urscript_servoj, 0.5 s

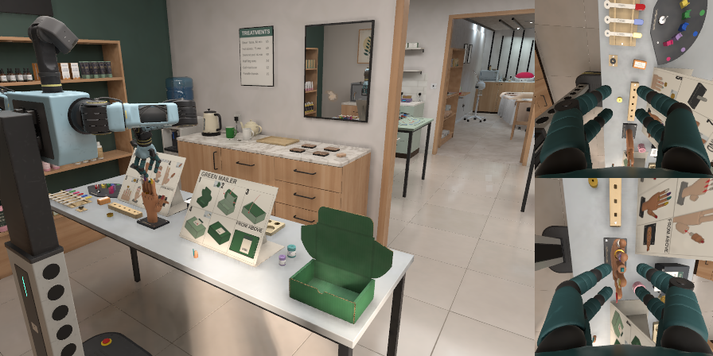R joints 89 30 -104 119 -107 66 -89, 387 -10 1059, 15 20 -97, 99 2 16, 32, tips 19 -24 131, 19 24 131, -19 24 131, -19 -24 131. L joints 65 104 -68 123 -87 85 23, 335 429 1130, 0 0 -100, 100 4 0, 32, tips 19 24 131, 19 -24 131, -19 -24 131, -19 24 131. Torso joints 863. Base. Camera -560 -1363 1515, 77 57 -30, 59 -81 -1
servoj([1.5600, 0.5318, -1.8172, 2.0774, -1.8712, 1.1556, -1.5619]) # right
rq_move(182) # right
set_thumb([0.019, -0.024, 0.131]) # right
set_index([0.019, 0.024, 0.131]) # right
set_middle([-0.019, 0.024, 0.131]) # right
set_ring([-0.019, -0.024, 0.131]) # right
servoj([1.1311, 1.8084, -1.1830, 2.1548, -1.5132, 1.4798, 0.4083]) # left
rq_move(182) # left
set_thumb([0.019, 0.024, 0.131]) # left
set_index([0.019, -0.024, 0.131]) # left
set_middle([-0.019, -0.024, 0.131]) # left
set_ring([-0.019, 0.024, 0.131]) # left
set_torso([0.863])
set_base([0.000, 0.000, 0.0000])

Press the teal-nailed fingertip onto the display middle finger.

servoj([1.5690, 0.5674, -1.8216, 2.1108, -1.8732, 1.1685, -1.5496]) # right
set_ring([-0.019, -0.025, 0.131]) # right
servoj([1.1310, 1.8082, -1.1830, 2.1554, -1.5137, 1.4797, 0.4092]) # left
rq_move(181) # left
set_index([0.019, -0.025, 0.131]) # left
set_ring([-0.019, 0.025, 0.132]) # left
set_base([0.000, 0.000, -0.0002])
